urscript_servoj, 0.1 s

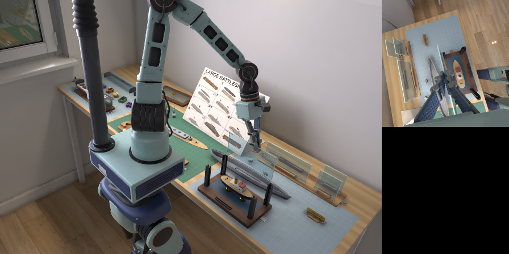R joints -46 23 -80 131 11 35 50, 335 -228 241, 0 -32 -95, -100 0 0, 2. Torso joints 409. Base. Camera -504 -733 936, 59 59 -55, 73 -68 4
servoj([-0.8098, 0.3937, -1.4007, 2.2923, 0.1982, 0.6082, 0.8760])
rq_move(251)
set_torso([0.409])
set_base([0.000, 0.000, 0.0000])

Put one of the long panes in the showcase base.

servoj([-0.7556, 0.3989, -1.3516, 2.2912, 0.2138, 0.6005, 0.8580])
rq_move(255)
